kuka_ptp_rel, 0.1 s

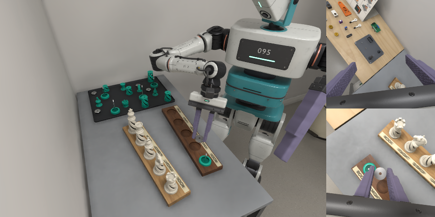R joints 78 33 -74 113 64 -94 67, 491 -97 948, 36 5 -93, 15 -99 0, 32. L joints 116 23 -89 50 93 -80 59, 701 187 1220, 55 -14 -82, 38 -83 40, 128. Torso joints 353. Camera 1008 80 1506, -65 -44 -62, -55 84 -1

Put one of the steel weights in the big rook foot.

R: PTP_REL {A1 -0.62, A2 -2.15, A3 -0.91, A4 -1.74, A5 -1.18, A6 0.70, A7 -0.21}
R: GRIP(1.2)
